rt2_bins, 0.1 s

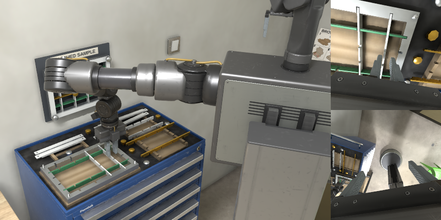R 488 12 497, 0 0 -100, 0 -100 0, 110. L 206 587 46, 0 0 -100, 80 -61 0, 20. Base. Camera -797 114 850, 85 22 -49, 26 -96 3

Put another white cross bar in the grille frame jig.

0 128 128 128 128 128 128 0 134 126 134 128 128 115 208 128 128 128
